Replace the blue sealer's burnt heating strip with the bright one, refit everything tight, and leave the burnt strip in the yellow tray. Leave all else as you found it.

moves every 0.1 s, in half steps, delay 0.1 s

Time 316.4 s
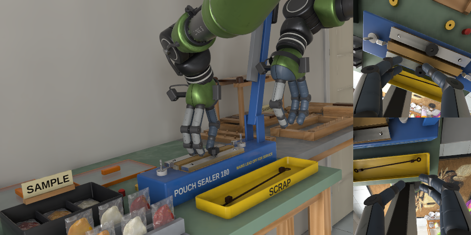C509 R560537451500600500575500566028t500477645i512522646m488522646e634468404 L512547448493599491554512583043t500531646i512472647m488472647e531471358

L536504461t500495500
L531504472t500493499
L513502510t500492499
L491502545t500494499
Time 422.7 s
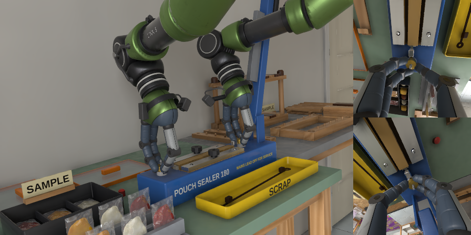C509 R536551475506599513466490594008t500487643i512510645m488514647e593466437 L488551432494600507562509422005t500513644i512484646m488497644e521467371

Rt500534478i500476487m500467481
hold
R508500503
hold
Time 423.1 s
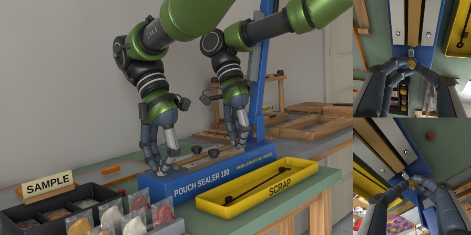C509 R535551475508599512479490597008t500487643i512509645m488514647e594467437 L488551432494600507563509423005t500513644i512484646m488497644e521467371

Rt500527485i500483491m500473487
Rt500510496i500494497m500490496
R508500503500502498500t500499500i500501500m500501500
Rt500498500i500502500m500502500
Rt500497500i500503500m500503500
Rt500497500i500503500m500504500
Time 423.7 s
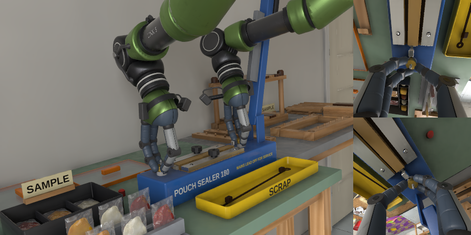C509 R536551475508599512480490597014t500483644i512512646m488516647e594467437 L488551432494600507562509422005t500513644i512484646m488497644e521467371

Rt500493500i500510500m500506499
Rt500493501i500511501 L507500505
Rt500496501i500511501
Ri500504501
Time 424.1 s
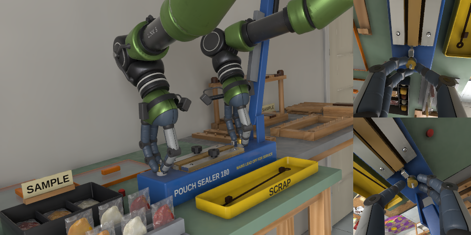C509 R536551475509599512480490598027t500477645i512521646m488521646e594467437 L488551432493600507562509422005t500513644i512484646m488497644e521467371

Ri500500501
Ri500498500
R502502500500496500500
R502502500500472500500
R504502500500446500500
R504502501500424500500
